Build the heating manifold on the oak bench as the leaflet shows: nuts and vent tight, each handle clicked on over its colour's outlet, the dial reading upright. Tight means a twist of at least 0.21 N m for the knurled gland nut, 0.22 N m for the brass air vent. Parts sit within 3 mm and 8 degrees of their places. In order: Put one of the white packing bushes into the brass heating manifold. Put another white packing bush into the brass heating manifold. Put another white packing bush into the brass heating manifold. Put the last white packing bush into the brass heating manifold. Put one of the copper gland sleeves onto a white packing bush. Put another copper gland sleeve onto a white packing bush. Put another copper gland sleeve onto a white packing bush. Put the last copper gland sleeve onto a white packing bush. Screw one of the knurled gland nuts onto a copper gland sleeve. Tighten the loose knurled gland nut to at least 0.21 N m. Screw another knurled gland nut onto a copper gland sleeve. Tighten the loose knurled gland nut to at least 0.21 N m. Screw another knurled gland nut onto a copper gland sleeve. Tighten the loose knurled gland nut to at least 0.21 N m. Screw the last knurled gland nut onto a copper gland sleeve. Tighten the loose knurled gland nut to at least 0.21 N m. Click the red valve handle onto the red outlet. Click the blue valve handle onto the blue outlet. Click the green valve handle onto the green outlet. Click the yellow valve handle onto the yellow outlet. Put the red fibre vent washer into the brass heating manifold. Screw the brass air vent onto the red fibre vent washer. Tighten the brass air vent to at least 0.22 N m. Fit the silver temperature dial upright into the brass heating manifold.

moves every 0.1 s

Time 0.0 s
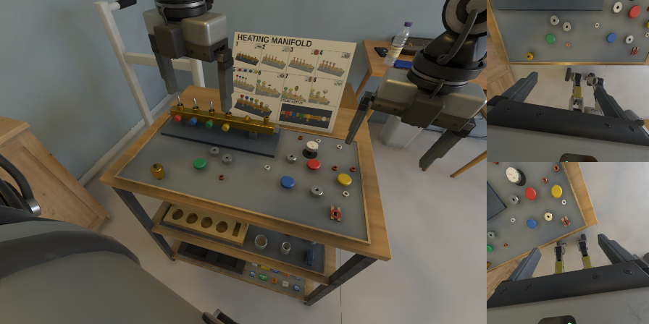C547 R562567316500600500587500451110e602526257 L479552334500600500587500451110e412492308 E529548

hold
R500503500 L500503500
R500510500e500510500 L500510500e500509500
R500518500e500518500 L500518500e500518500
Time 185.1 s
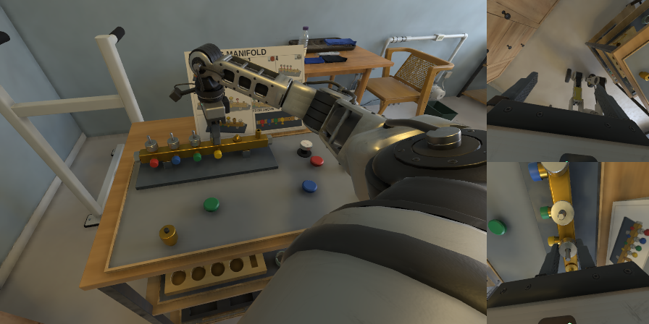C543 R479595373500600500471500596032e542555342 L393554235500600500569500573110e402493164 E453543

hold
hold
R500500500500513500500
R500500500500524500500
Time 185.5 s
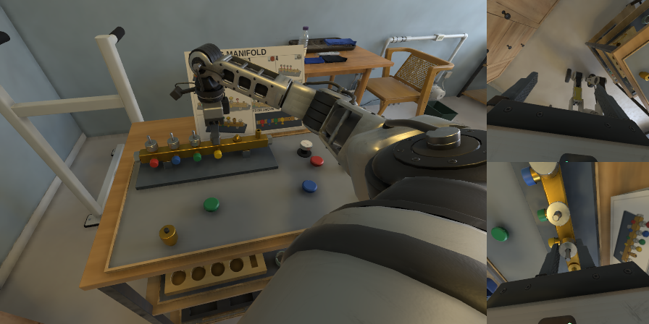C543 R479595373500600500485500599031e542555342 L393554235500600500569500573110e402493164 E453543

R500500500500517500500
R500500500500506500500
hold
hold
R500500500500501500513
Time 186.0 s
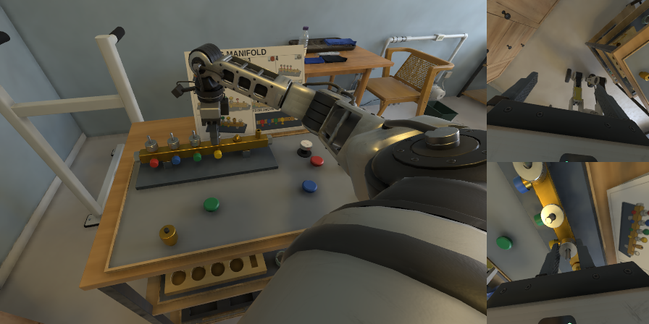C543 R479595373500600500494500600031e542556342 L393554235500600500569500573110e402493164 E453543

hold
hold
hold
hold
hold
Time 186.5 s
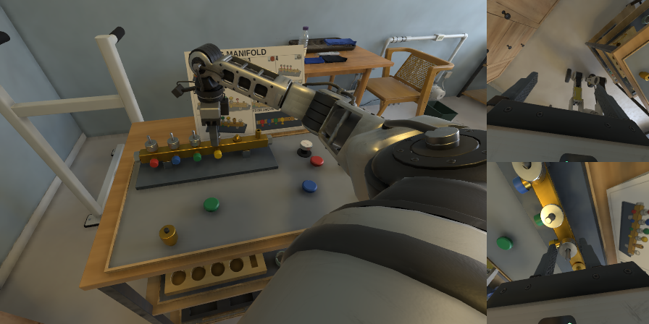C543 R479595373500600500495500600044e542556342 L393554235500600500569500573110e402493164 E453543

R508487500500502500500
R517475501500505500500
R532469501500506500500
R545471499500506500500e541480497
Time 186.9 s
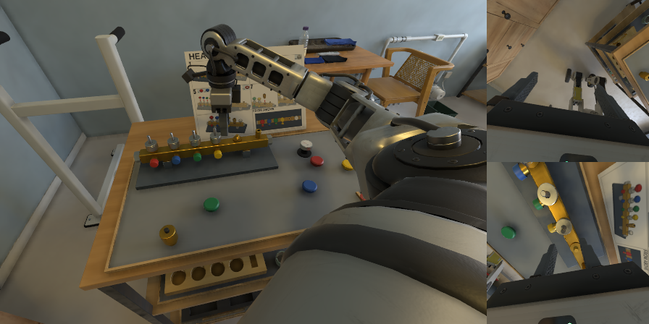C543 R489585374500600500502500600044e548552342 L393554235500600500569500573110e402493164 E453543

R554481498500506500500e552478491
R559492497499507500500
R561501496499507500500
R560506496499506500508
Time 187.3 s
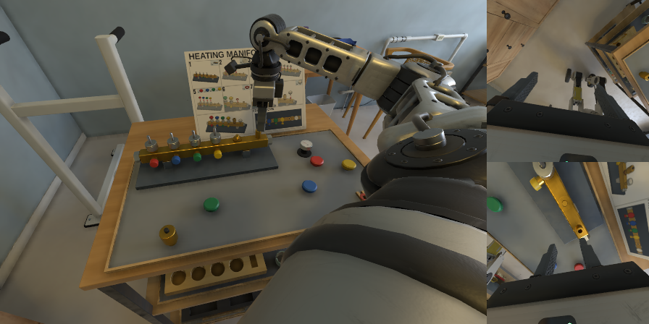C543 R515582372500600500512500599044e572542336 L393554235500600500569500573110e402493164 E453543

R559511496500506500500
R558515496500506500500
R557519495499506500500
R555524496500507500500e519467473
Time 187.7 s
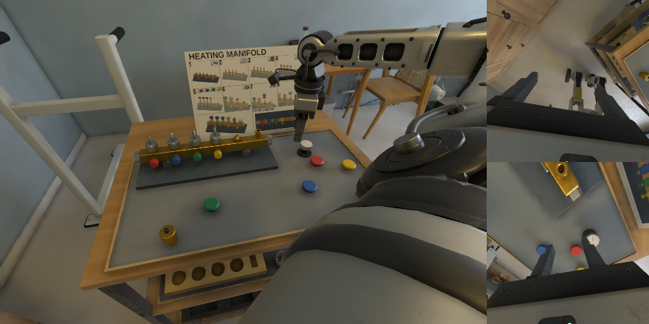C543 R541590370500600500521500598052e590522322 L393554235500600500569500573110e402493164 E453543

R550532497500507500500
R543537497500506500500
R529535498500505499500
R514527499500504499500
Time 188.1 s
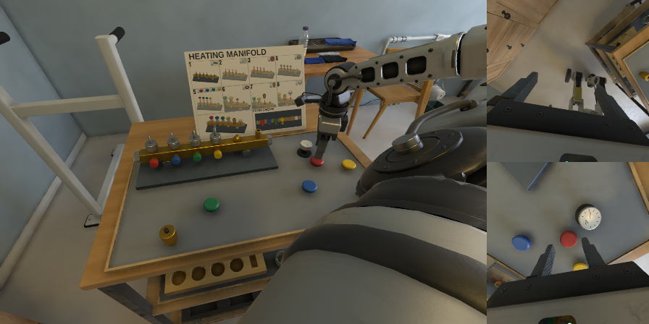C543 R556605369500600500530500595052e593516316 L393554235500600500569500573110e402493164 E453543

R504515499
R501504499500501500500
hold
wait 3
R500500501
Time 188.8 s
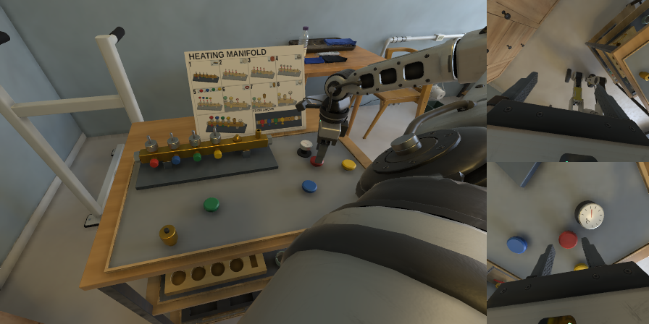C543 R557607369500600500531500595052e593517317 L393554235500600500569500573110e402493164 E453543

R499500501
hold
hold
hold
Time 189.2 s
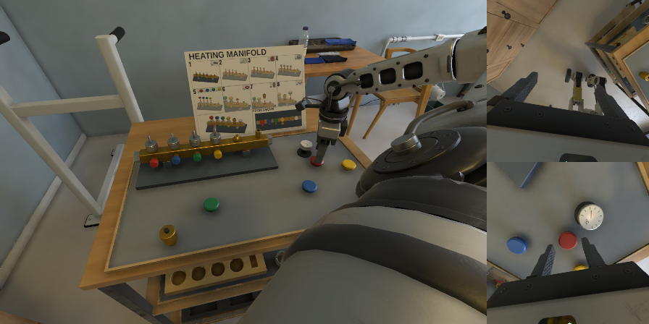C543 R557607369500600500531500595052e593517317 L393554235500600500569500573110e402493164 E453543

R500506500
R500513500
R500517500
R500517500
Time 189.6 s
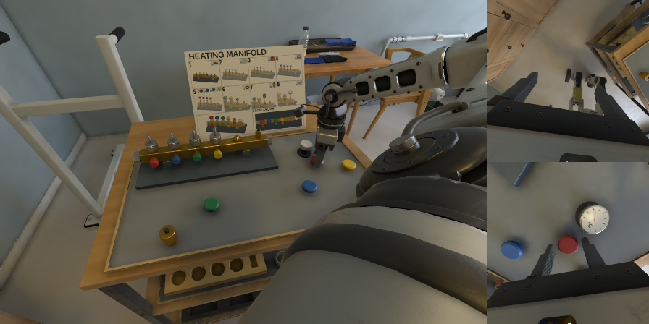C543 R557613369500600500531500595052e592519318 L393554235500600500569500573110e402493164 E453543

R500511500
hold
hold
R500500500500500500478
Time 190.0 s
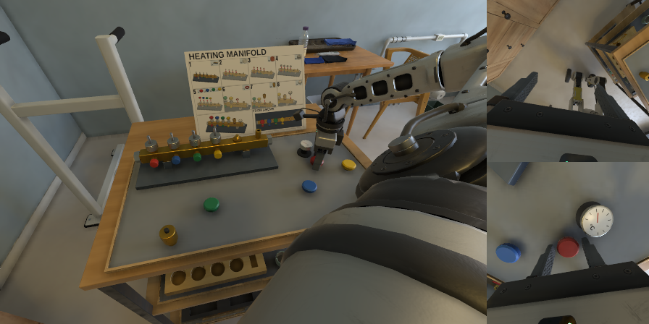C543 R557615369500600500531500595049e591520319 L393554235500600500569500573110e402493164 E453543

hold
R500501500
hold
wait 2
R500486500500498500500
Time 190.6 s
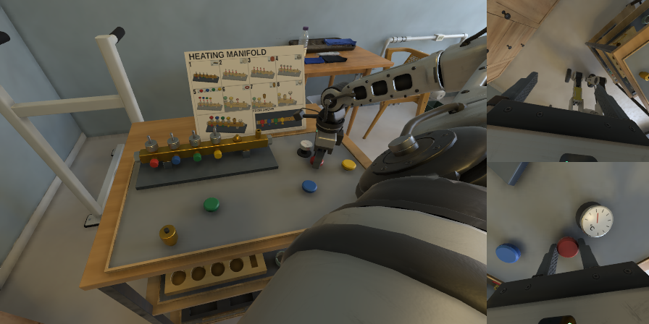C543 R557614369500600499531501595039e591520319 L393554235500600500569500573110e402493164 E453543

R498469500500495500500
R488455500500494500500
R474451499500494500500e503497495
R460457498500494500500e498508505
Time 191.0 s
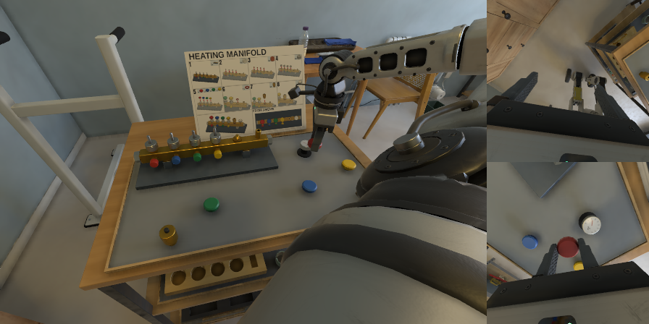C543 R549595369500600500522500598039e593516316 L393554235500600500569500573110e402493164 E453543

R449465498500493500500e491520517
R442474498500493500500
R439479498500494500500
R438484498499494500500
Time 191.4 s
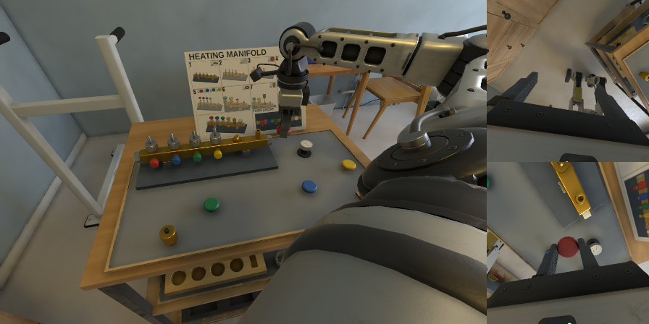C543 R524583368500600500512500599039e586529326 L393554235500600500569500573110e402493164 E453543

R438486498499494500500
R437489498500493500500
R436491497501493500500e441525525
R436493497500494500500e442505521
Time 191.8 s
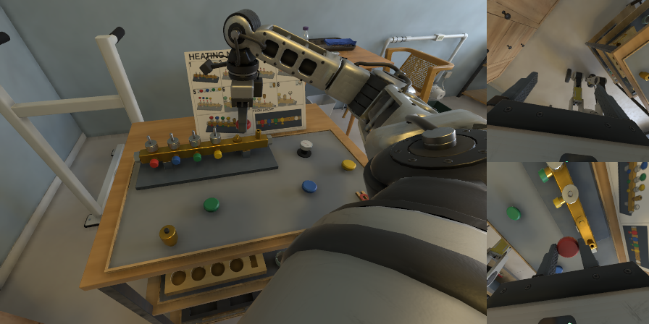C543 R496579367500600499502501600039e562547340 L393554235500600500569500573110e402493164 E453543

R436493497500494501500e444492517
R437494498501493501500e444490512
R437496498501493501500e444488507
R436498497500494501500
